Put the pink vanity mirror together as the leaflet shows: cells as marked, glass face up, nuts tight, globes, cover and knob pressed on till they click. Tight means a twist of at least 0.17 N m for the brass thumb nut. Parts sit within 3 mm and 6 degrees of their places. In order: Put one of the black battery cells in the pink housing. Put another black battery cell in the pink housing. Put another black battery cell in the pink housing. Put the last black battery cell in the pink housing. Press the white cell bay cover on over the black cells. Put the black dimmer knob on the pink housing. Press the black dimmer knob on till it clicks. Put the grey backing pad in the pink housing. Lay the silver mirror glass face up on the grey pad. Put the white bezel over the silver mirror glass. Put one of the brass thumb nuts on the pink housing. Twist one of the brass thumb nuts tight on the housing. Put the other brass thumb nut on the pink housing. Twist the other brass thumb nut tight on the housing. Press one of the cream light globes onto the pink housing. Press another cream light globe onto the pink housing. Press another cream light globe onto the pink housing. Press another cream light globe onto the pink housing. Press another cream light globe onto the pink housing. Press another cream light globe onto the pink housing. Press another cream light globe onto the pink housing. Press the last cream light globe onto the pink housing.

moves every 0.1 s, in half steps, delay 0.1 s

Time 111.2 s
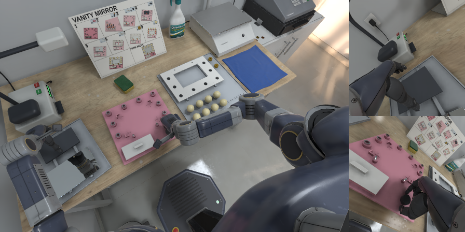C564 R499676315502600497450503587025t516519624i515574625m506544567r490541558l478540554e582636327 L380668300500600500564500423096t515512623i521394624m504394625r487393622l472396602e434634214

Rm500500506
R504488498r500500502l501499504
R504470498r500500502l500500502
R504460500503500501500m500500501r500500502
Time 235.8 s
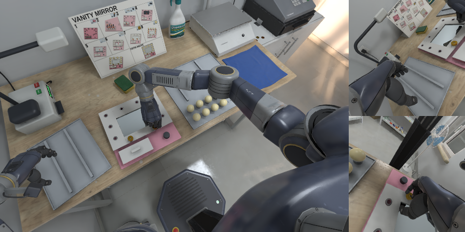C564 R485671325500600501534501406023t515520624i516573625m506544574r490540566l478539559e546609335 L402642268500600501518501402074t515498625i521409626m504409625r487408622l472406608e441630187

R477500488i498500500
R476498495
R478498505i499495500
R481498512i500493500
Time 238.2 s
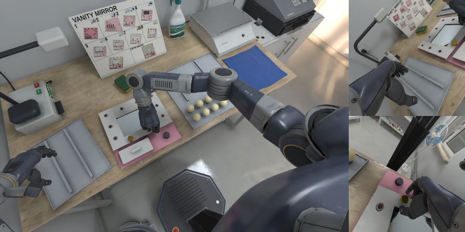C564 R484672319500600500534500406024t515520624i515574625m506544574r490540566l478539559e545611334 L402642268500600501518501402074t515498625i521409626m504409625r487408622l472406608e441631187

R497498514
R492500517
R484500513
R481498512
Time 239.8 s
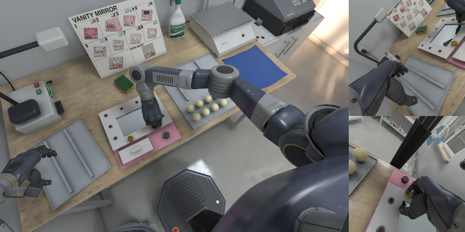C564 R486672326500600500534501406023t515520624i515573625m506544574r490540566l478539559e546609335 L402642268500600501518501402074t515498625i521409626m504409625r487408622l472406608e441630187

R482498479
R477498486
R474498496i499498500
R478498505i499495500
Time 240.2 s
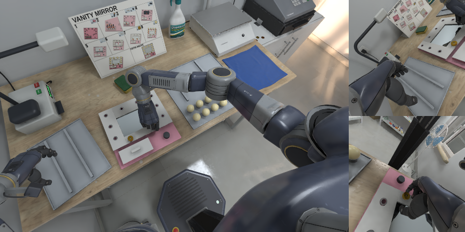C564 R482672322500600500534500406026t515520624i515578625m506544574r490540566l478539559e543609333 L402642268500600501518501402074t515498625i521409626m504409625r487408622l472406608e441630187

R481498512
R487500521i500492500
R494500527i501492499
R503498532i502491499
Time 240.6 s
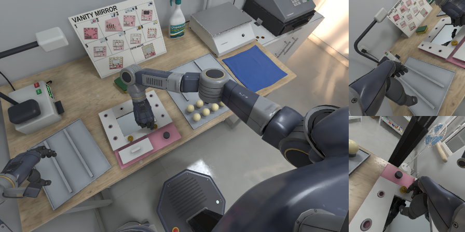C564 R478672325500600500534500406026t515520624i513578626m506544574r490540566l478539559e537608330 L402643268500600501518501402074t515498625i521409626m504409625r487408622l472406608e441630187

R516498537i502490499
R529498527
R540498511i500502500
R539498490i500504500
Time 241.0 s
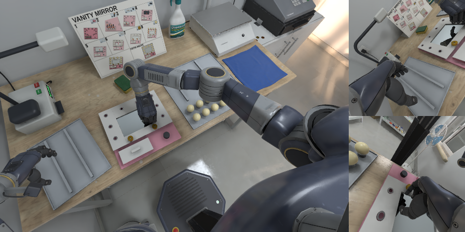C564 R481672331500600500534500406021t515520624i515569625m506543574r490540566l478539559e537607330 L402642269500600500518500402074t515498625i521409626m504409625r487408622l472406608e441630187

R529498472e537508521
R514500466i500502500
R497500468
R489498474
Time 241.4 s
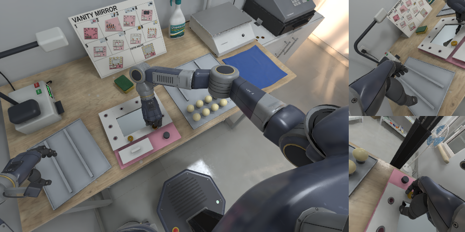C564 R486672326500600501534501406023t515520624i516572625m506544574r490540566l478539559e546609335 L402642268500600501518501402074t515498625i521409626m504409625r487408622l472406608e441630187

R482498477
R485498474i498505501
R495496467i497506501
R500498470i497507501
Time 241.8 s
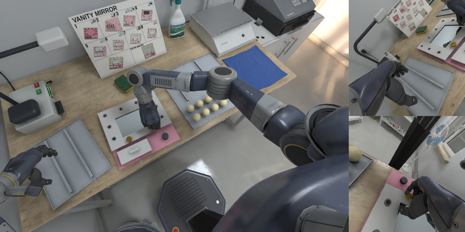C564 R484672322500600500534500406023t515520624i516572625m506544574r490540566l478539559e544610334 L402642269500600500517500402074t515498625i521409626m504409625r487408622l472406608e441630187

Ri498502500
Ri500499500
hold
hold
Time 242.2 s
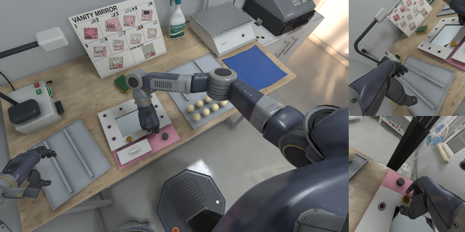C564 R484672319500600500534500406024t515520624i515575626m506544574r490540566l478539559e545611334 L402642268500600501518501402074t515498625i521409626m504409625r487408622l472406608e441630187

Ri500499500
R500498500i500499500
R493498503
R486498508
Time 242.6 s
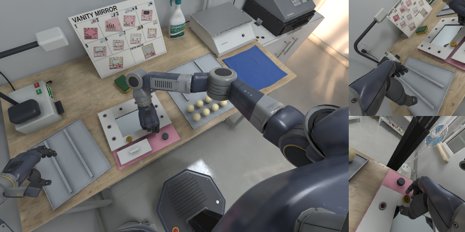C564 R483672320500600500534500406024t515520624i515574626m506544574r490540566l478539559e545611334 L402642268500600501518501402074t515498625i521409626m504409625r487408622l472406608e441630187

R482498510
R481500510
R481500512i500496499
R486498517i501494499
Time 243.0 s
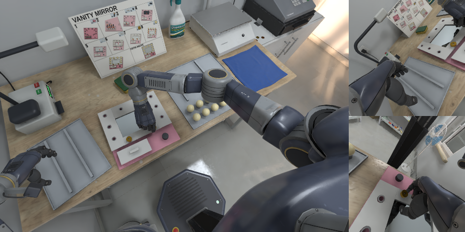C564 R479672322500600500534500406026t515520624i514579626m506544574r490540566l478539559e540609331 L402642268500600501518501402074t515498625i521409626m504409625r487408622l472406608e441630187

R490498524i501492499
R497498529i501490499
R510498533i501492499
R523500534i502493500
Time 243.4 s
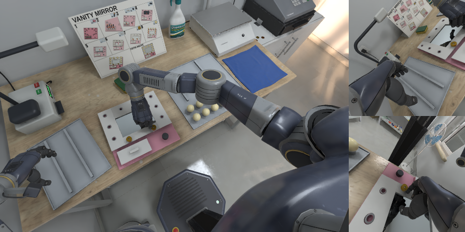C564 R476672327500600500534500406023t515520624i515573625m506544574r490540566l478539559e534607328 L402643268500600501518501402074t515498625i521409626m504409625r487408622l472406608e441630187

R535500520i500500501
R541498500i500503501e545506533
R535498481
R523498468
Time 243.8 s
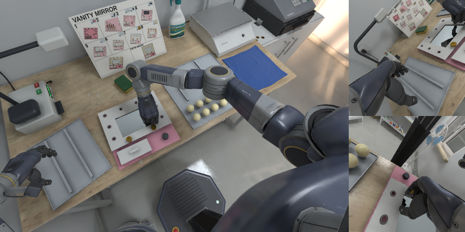C564 R483672330500600500534501406023t515520624i515572626m506544574r490540566l478539559e541607332 L402642268500600501518501402074t515498625i521409626m504409625r487408622l472406608e441631187

R507500465
R493500468
R484498478i499501500
R481498480i498504500
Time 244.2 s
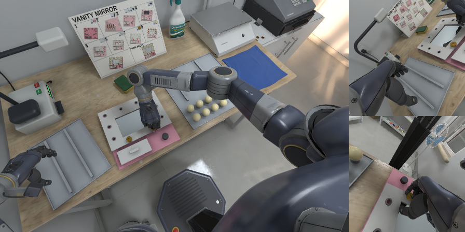C564 R484672324500600501534501406021t515520624i517569625m506544574r490540566l478539559e545609334 L402642268500600501518501402074t515498625i521409626m504409625r487408622l472406608e441631187

R490496472i498505500
R502498469i498505500
R504498479i498504500
Ri499500500
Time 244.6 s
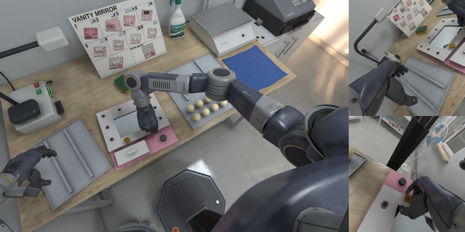C564 R482672318500600500534500406024t515520624i515575625m506544574r490540566l478539559e544610333 L402643268500600501518501402074t515498625i521409626m504409625r487408622l472406608e441631187

Ri500499500
hold
hold
R502498499i500499500
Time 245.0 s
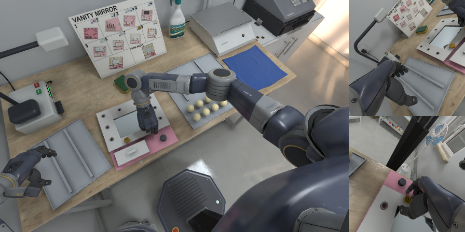C564 R482672318500600500534500406024t515520624i515575625m506544574r490540566l478539559e544611333 L402642268500600500518500402074t515498625i521409626m504409625r487408622l472406608e441630187

R492498501
R480498504
R476500506
R480500509
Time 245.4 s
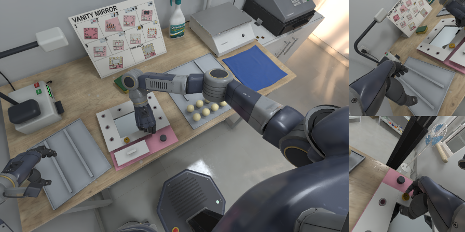C564 R479672319500600500534500406024t515520624i515576626m506544574r490540566l478539559e541610331 L402642268500600501518501402074t515498625i521409626m504409625r487408622l472406608e441630187

R483498512i500496500
R486498517
R490498522i501493499
R497498528i502490499
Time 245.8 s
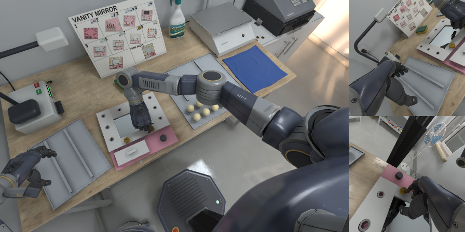C564 R475672321500600500534500406026t515520624i514579626m506544574r490540566l478539559e535608328 L402642268500600501518501402074t515498625i521409626m504409625r487408622l472406608e441630187

R508498534i502492499
R521500534i502493499
R535500520i500501500
R543500504i499503501e545508535
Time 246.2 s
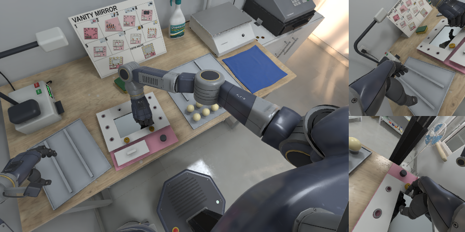C564 R477672328500600500534500406021t515520624i516569625m506544574r490540566l478539559e533606326 L402642268500600500518500402074t515498625i521409626m504409625r487408622l472406608e441630187

R536498482
R523498468i500502500
R507498465i500501500
R494498470
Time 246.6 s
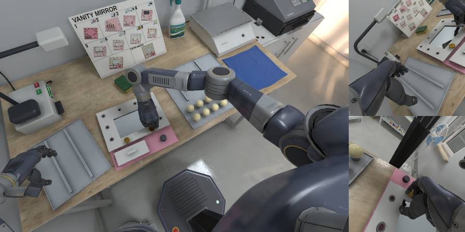C564 R483672324500600500534501406023t515520624i515573625m506544574r490540566l478539559e543609333 L402642268500600501518501402074t515498625i521409626m504409625r487408622l472406608e442630187

R486498478
R479498481i498503500
R474498485i498505500
R475498491i497504500
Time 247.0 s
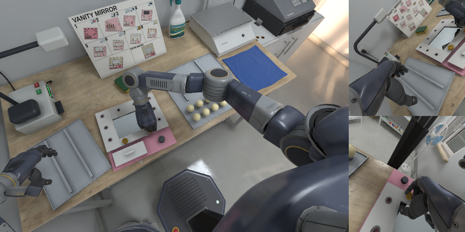C564 R480672321501600500534500406022t515520624i517571625m506544574r490540566l478539559e541609331 L403642269500600500517500402074t515498625i521409626m504409625r487408622l472406608e442630187

R474498500i497504500
R475498507i497503500
R481498517i497500500
R486498523i496497500
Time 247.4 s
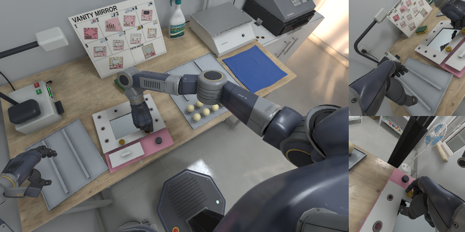C564 R476672322501600500535500406026t515520624i517579626m506544574r490540566l478539559e535608328 L402642268500600501518501402074t515498625i521409626m504409625r487408622l472406608e442630187

R497498529i496493499
R509498531i497491499
R526498521
R542498506i501498500
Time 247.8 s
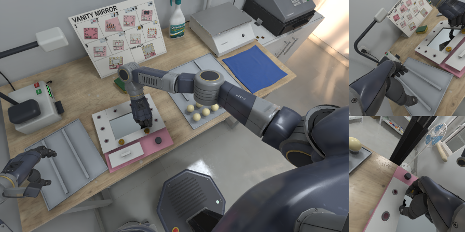C564 R476672328500600500535500406024t515520624i514574625m506543574r490540566l478539559e532606326 L402643268500600501518500402074t515498625i521409626m504409625r487408622l472406608e441630187

R539498485e547510534
R526498469i501500500
R508498464
R493500468
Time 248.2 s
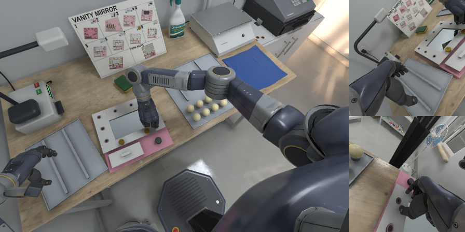C564 R483672324499600500534501406024t515520624i515574625m506543574r490540566l478539559e543609333 L402642268500600500518501402074t515498625i521409626m504409625r487408622l472406608e441631187

R486500478
R487500484
R496498480
R507498475
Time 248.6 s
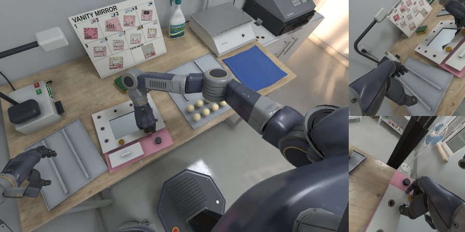C564 R479672319500600500534500406024t515520624i515574625m506544574r490540566l478539559e541609332 L402643268500600501518501402074t515498625i521409626m504409625r487408622l472406608e441631187

R510498483
hold
hold
hold
R482502488500484500500t500504500i500495500
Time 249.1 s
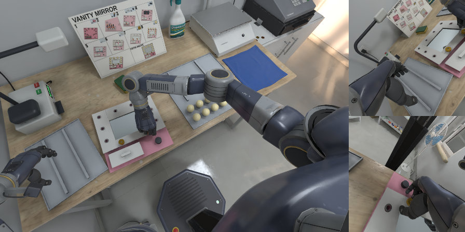C564 R480672317500600500534500406024t515520624i515574625m506544574r490540566l478539559e542610332 L402642268500600501518501402074t515498625i521409626m504409625r487408622l472406608e441631187

R467502479500470500500
R475500482500470500500t500504500i500495500
R493498494500476500500t500504500i500495500
Ri500495500
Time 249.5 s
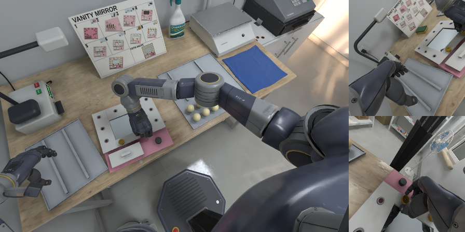C564 R475672314500600500549500413018t515524624i515569625m506544574r490540566l478539559e532608325 L402643268500600501518501402074t515498625i521409626m504409625r487408622l472406608e441631187

Rt500504500i500495500
R504500500501504502500t500504500i500495500
R504500498501514502500t500504500i500499500
R502498499500532500500t500504500e524504520
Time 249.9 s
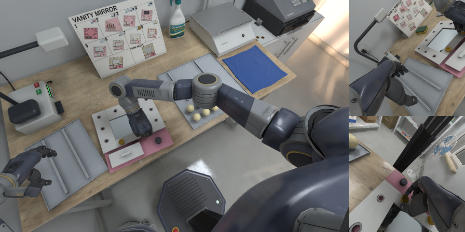C564 R475672314500600500553500415011t515528624i515565626m506544574r490540566l478539559e531608324 L402642268500600500518500402074t515498625i521409626m504409625r487408622l472406608e441631187

R502500499500548500500t500505499i501492498l501500500
R504500498500562500500t501515495i503480494m500500497r500500497l501500498
R504498500500574500500t503525490i505471488
R504498500501578502500t505528489i505470487m500500497r500500497l501500497e580530534
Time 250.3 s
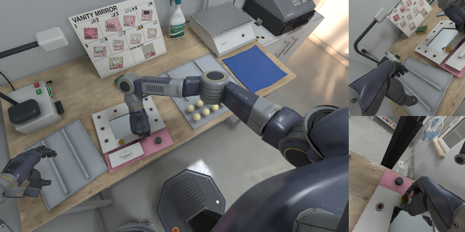C564 R475672314500600500521500402008t514530624i516563626m506544573r490540566l479539559e540611331 L402643268500600501518501402074t515498625i521409626m504409625r487408622l472406608e441631187

R503498501501578502500t507528489m500500497r500500497
R501498502498578501500t509528489m500500497r500500497l501500498
R501498502499578503500m500500497r500500497l500500498e574526514
R501498502501568502500t514528489m500500497r500500497l500500498
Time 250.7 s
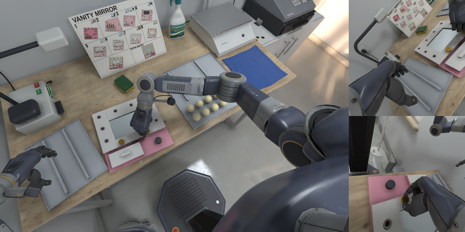C564 R476672313501600500463500407007t508531623i517562625m506544569r490540562l479539555e558618336 L402642268500600501518501402074t515498625i521409626m504409625r487408622l472406608e441630187

R500498504501554502500
R498496505501532502500t521529489m500500497r500501497l500501498
hold
hold
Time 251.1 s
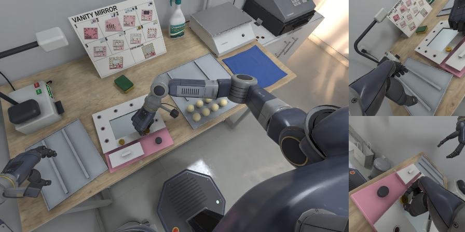C564 R475672314500600500430500428005t508532623i517560625m506544566r490540558l479540553e568621337 L402643268500600501518501402074t515498625i521409626m504409625r487408622l472406608e441630187

R509498496i504474488m500501498r499501499l500501499
hold
hold
Rt514529487i505475489r500502499l500501499
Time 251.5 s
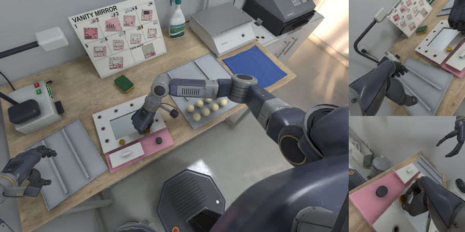C564 R475672314499600500430499429006t512531624i516560625m506545563r490541557l478541551e568622337 L402642268500600501518500402074t515498625i521409626m504409625r487408622l472406608e441631187

hold
hold
hold
hold
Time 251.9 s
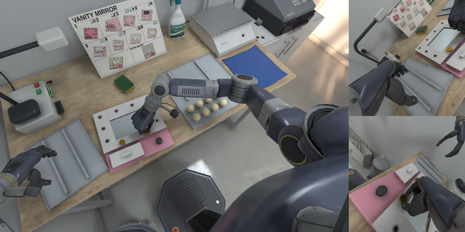C564 R475672314499600500430499429006t514532624i515561625m506545563r490543556l478542551e569622337 L402643269500600500518500402074t515498625i521409626m504409625r487408622l472406608e441631187

hold
hold
hold
R504498498500500500500
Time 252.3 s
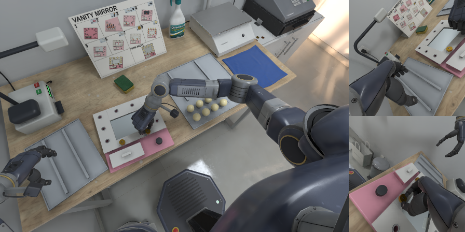C564 R475672314499600500430499429006t515532624i515561625m506545563r490543556l478542551e569622337 L402643268500600500518500402074t515498625i521409626m504409625r487408622l472406608e441631187

hold
hold
Rt506524490i504479491
Rt497519492i504483492
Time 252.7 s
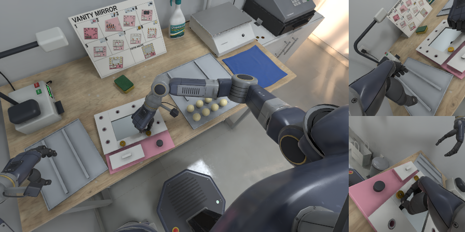C564 R475672315499600500429499429000t522541621i517549621m506545563r490543556l478542551e569622337 L402642269500600500518500402074t515498625i521409626m504409625r487408622l472406608e441631187

hold
Rt498520491i504481490
hold
R502498499500500500500i504482490
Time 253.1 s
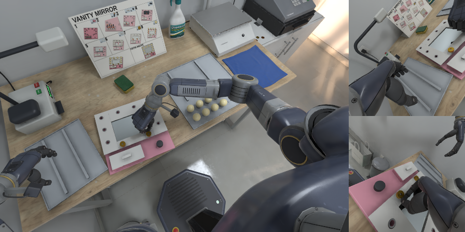C564 R475672315499600500429499430000t521541622i517549622m506545563r490543556l478542551e569622337 L402642268500600501518501402074t515498625i521409626m504409625r487408622l472406608e441631187

Rt499520490i504483490
Rt499519490
Rt499518490i504484490
R504500498t498517490i503484491
Rt498508495i502494496m500500502r500499502l500499501
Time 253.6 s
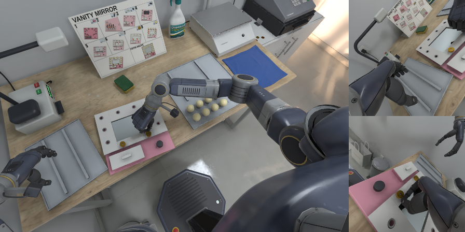C564 R475672315499600500429499430000t521541621i517549622m506545563r490543556l478542551e569621337 L402642268500600501518501402074t515498625i521409626m504409625r487408622l472406608e441630187

Rt496491500i498511502m500500504r500499504l501498505
Rt495480503i496523505m500497508r500497507l501499506
Rt496480503i496524505m500499508r500498507l501498507
Rt498487502i498516502m500500506r500499505
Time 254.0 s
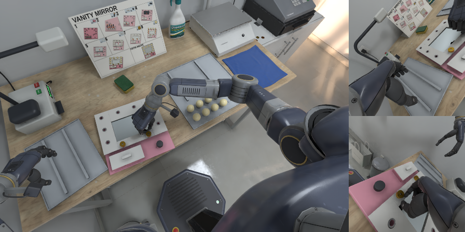C564 R475672315499600500429499429012t517528622i515566626m506543569r490541562l479540556e569622337 L402642268500600501518501402074t515498625i521409626m504409625r487408622l472406608e441630187

Rt499496501i499505500m500501503
Rt500501501i500501500m500500502r500500502
Rr500500501
Rt500502500
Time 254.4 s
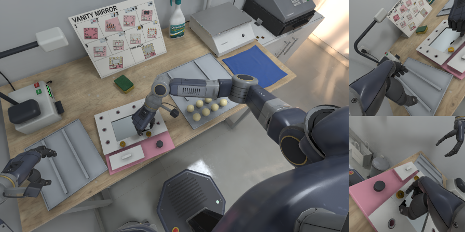C564 R475672315499600500429499429023t516521624i514575627m507543574r490540566l479539559e569622337 L402642268500600501518501402074t515498625i521409626m504409625r487408622l472406608e441630187

hold
Rt500501500
hold
Rt500501501
hold
R502498499t499497500i500504500
R505490496
R505482491502498499500
R504478494t500499500i500499500
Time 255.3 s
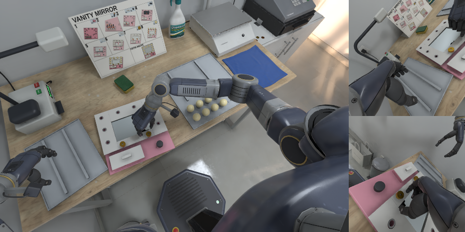C564 R475671314499600500429499429026t515520624i514579627m507543574r490540566l479539559e569621337 L402642268500600501518501402074t515498625i521409626m504409625r487408622l472406608e441630187

R503478497i500498499
R504486498i500498499
Ri500498499
hold
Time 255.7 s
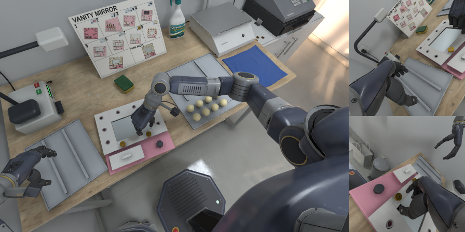C564 R475667314500600500430500429025t515520624i515576626m507543574r490540566l479539559e568620338 L402642268500600501518501402074t515498625i521409626m504409625r487408622l472406608e441630187

R502498499i500499500
Ri500499500
hold
R506500493500484500500t500502500i500497500
R513504484500454500500t501511498i502489498m500500498r500500498l500500499
R514512481500448500500t500503499i501495499m499500500r500500499l500501500
R510524487500464500500t500511498i501489498m500500498r500500498l500501499
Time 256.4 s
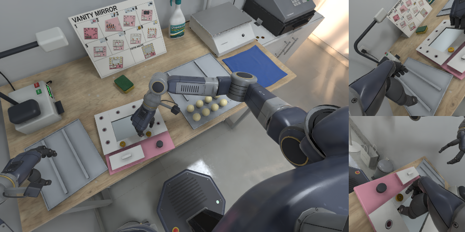C564 R476668312500600500442500418019t515523624i515571625m507543574r490540566l479539559e565619338 L402642268500600501518501402074t515498625i521409626m504409625r487408622l472406608e441630187

R508522492500482500500t499496501i499504501m500500501r500500501l500500501e485500496
R505510496e494496501
Rt500493501i499506501
hold
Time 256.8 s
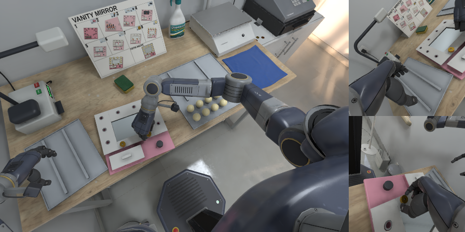C564 R477672310500600500457500410017t515525624i515570625m506543574r490540565l478539559e562619337 L402642268500600501518501402074t515498625i521409626m504409625r487408622l472406608e441630187

Rt501499500
Rt500505500i500495500
R503500501
Ri500495500
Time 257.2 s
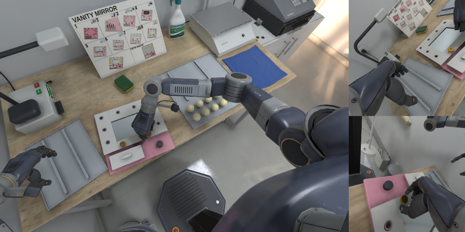C564 R477672310500600500457500410017t515524624i515569626m506543574r490540566l478539560e562619337 L402642268500600501518501402074t515498625i521409626m504409625r487408622l472406608e441631187

Rt500503500i500495500
Rt500503500i500495500
Rt500503500i500499499
Rt500504500i500500499
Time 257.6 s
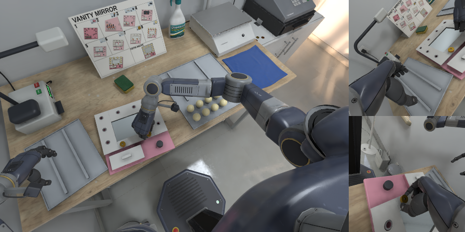C564 R477672310500600500457500410011t515528624i515565626m506543574r490540566l478539560e562619337 L402642268500600501518501402074t515498625i521409626m504409625r487408622l472406608e441630187

Rt500505499i501492498
Rt501517495i503478494m500500497r500500498l501500498
Rt503528488i505468486r500500497l501500497
Rt505532486i507465484m500500497r500500497
Rt505533485m500500497r500500497l501500497
